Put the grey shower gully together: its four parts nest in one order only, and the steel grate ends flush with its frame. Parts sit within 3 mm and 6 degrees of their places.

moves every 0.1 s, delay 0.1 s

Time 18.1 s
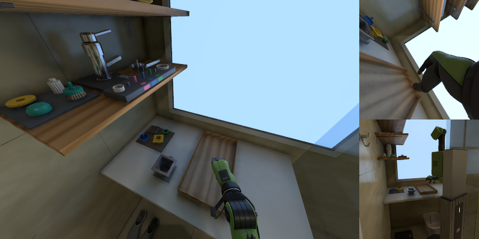C540 R544633324524572565468442575017t515524624i515569625m506543574r490540566e547638205

B499501581
B499501577
B499501574
B499501569
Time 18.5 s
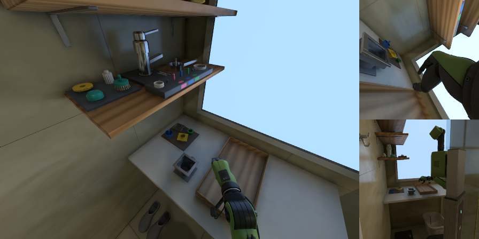C540 R544633324524572565468442575017t515524624i515569625m506543574r490540566e547638206

B499501564
B499501559
B499502553
B499502547
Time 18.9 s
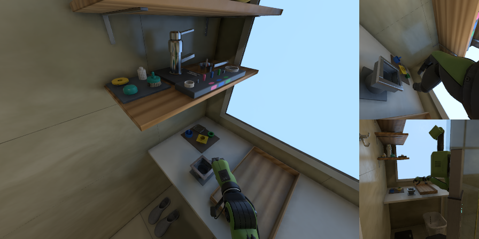C540 R544633325524572565468442575017t515524624i515569625m506543574r490540566e547638206

B499502540
B499502533
B499502525
R501500500 B499502518
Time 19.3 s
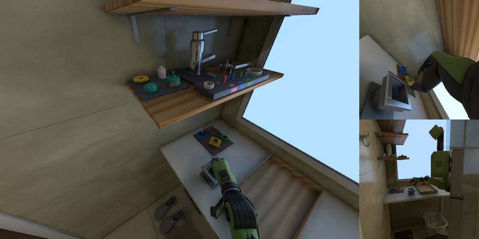C540 R544633325524572565468442575017t515524624i515569625m506543574r490540566e547638207

B499502510
hold
hold
R500495505499500500500 B500500500
